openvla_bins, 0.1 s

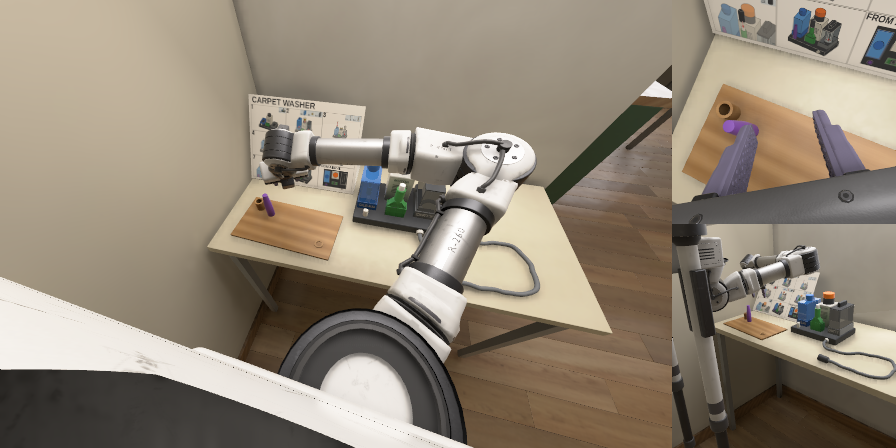R -147 -131 661, -18 6 98, 95 -24 19, 51. Base. Camera 1380, 0 -60 -80

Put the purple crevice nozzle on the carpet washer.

111 130 133 128 125 124 118 128 128 128
